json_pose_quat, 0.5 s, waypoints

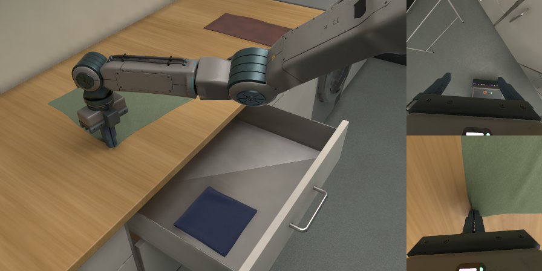R 630 -598 893, 0 0 -100, -78 -62 0, 2. L 724 240 900, 0 0 -100, 0 -100 0, 110. Camera 486 177 1534, -10 -76 -65, -99 16 -4
{"right": {"position": [0.630, -0.598, 0.893], "rotation": [0.001, 0.901, -0.435, 0.001], "gripper": 0.002}, "left": {"position": [0.724, 0.240, 0.900], "rotation": [0.001, -1.000, 0.000, 0.001], "gripper": 0.110}}

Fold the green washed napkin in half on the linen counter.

{"right": {"position": [0.634, -0.569, 0.898], "rotation": [0.002, 0.898, -0.439, 0.002], "gripper": 0.000}, "left": {"position": [0.724, 0.239, 0.900]}}
